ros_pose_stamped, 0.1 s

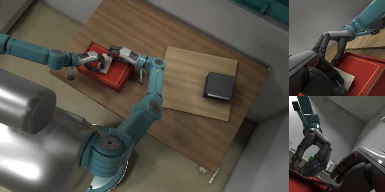R 475 -18 108, -8 81 -58, 14 59 80, 15, tips 15 32 124, 22 61 125, 4 62 125. L 401 13 95, -1 -38 -93, -86 47 -19, 9, tips 16 -35 124, 21 -58 126, 4 -59 125. Base. Camera 34 -368 1328, 25 11 -96, 38 -92 0
right_pose: {position: {x: 0.4745, y: -0.0175, z: 0.1082}, orientation: {x: -0.044, y: -0.888, z: -0.452, w: 0.066}}
right_gripper: {position: 0.0145}
right_thumb: {thumb_x: 0.0149, thumb_y: 0.0321, thumb_z: 0.1239}
right_index: {index_x: 0.0216, index_y: 0.0613, index_z: 0.1253}
right_middle: {middle_x: 0.0044, middle_y: 0.0620, middle_z: 0.1251}
left_pose: {position: {x: 0.4012, y: 0.0129, z: 0.0951}, orientation: {x: 0.485, y: -0.853, z: 0.165, w: 0.097}}
left_gripper: {position: 0.0089}
left_thumb: {thumb_x: 0.0155, thumb_y: -0.0348, thumb_z: 0.1244}
left_index: {index_x: 0.0209, index_y: -0.0581, index_z: 0.1255}
left_middle: {middle_x: 0.0039, middle_y: -0.0592, middle_z: 0.1255}
base: {forward: 0.0000, left: 0.0000, turn_left: 0.000}

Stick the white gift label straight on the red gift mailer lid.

right_pose: {position: {x: 0.4768, y: -0.0179, z: 0.1085}, orientation: {x: -0.044, y: -0.888, z: -0.453, w: 0.066}}
right_thumb: {thumb_x: 0.0151, thumb_y: 0.0321, thumb_z: 0.1239}
right_index: {index_x: 0.0216, index_y: 0.0614, index_z: 0.1253}
right_middle: {middle_x: 0.0045, middle_y: 0.0621, middle_z: 0.1251}
left_pose: {position: {x: 0.3999, y: 0.0140, z: 0.0888}, orientation: {x: 0.487, y: -0.852, z: 0.161, w: 0.100}}
left_gripper: {position: 0.0099}
left_thumb: {thumb_x: 0.0149, thumb_y: -0.0331, thumb_z: 0.1248}
left_index: {index_x: 0.0209, index_y: -0.0585, index_z: 0.1256}
left_middle: {middle_x: 0.0047, middle_y: -0.0574, middle_z: 0.1255}
base: {forward: -0.0001, left: 0.0000, turn_left: 0.000}
